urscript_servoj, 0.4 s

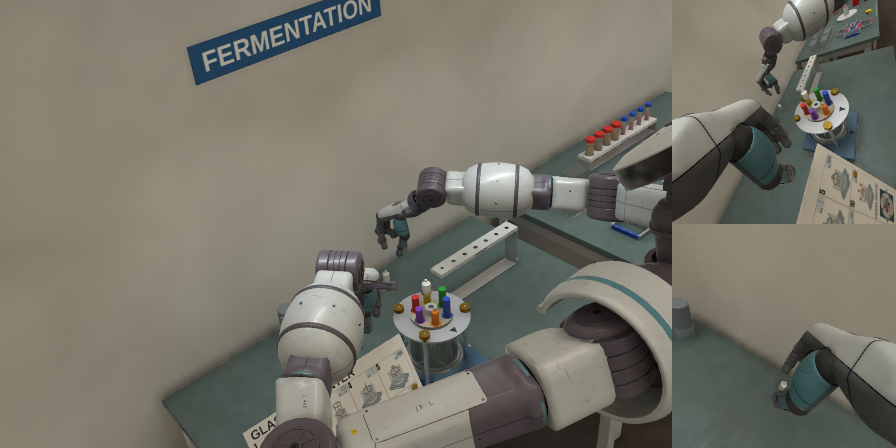R joints 75 28 -66 73 47 -57 41, 895 -92 190, 0 14 -99, 99 10 1, 20, tips 21 30 153, 23 86 155, 8 55 93. L joints 82 71 -71 122 82 -56 2, 580 243 332, 0 1 -100, -67 74 1, 30, tips 22 -33 153, 34 -84 155, 9 -83 154. Torso joints 543. Base. Camera -386 929 1378, 70 -46 -55, -61 -78 -12
servoj([1.3105, 0.4937, -1.1522, 1.2726, 0.8289, -0.9931, 0.7106]) # right
rq_move(212) # right
set_thumb([0.021, 0.030, 0.153]) # right
set_index([0.023, 0.086, 0.155]) # right
set_middle([0.008, 0.055, 0.093]) # right
servoj([1.4239, 1.2415, -1.2427, 2.1270, 1.4301, -0.9753, 0.0389]) # left
rq_move(190) # left
set_thumb([0.022, -0.033, 0.153]) # left
set_index([0.034, -0.084, 0.155]) # left
set_middle([0.009, -0.083, 0.154]) # left
set_torso([0.543])
set_base([0.000, 0.000, 0.0000])

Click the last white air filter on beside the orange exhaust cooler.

servoj([1.2868, 0.4275, -1.1501, 1.1849, 0.6175, -1.0494, 1.0570]) # right
rq_move(213) # right
set_middle([0.009, 0.055, 0.093]) # right
servoj([1.4230, 1.2414, -1.2432, 2.1264, 1.4305, -0.9744, 0.0382]) # left
set_thumb([0.021, -0.033, 0.153]) # left
set_index([0.033, -0.084, 0.155]) # left
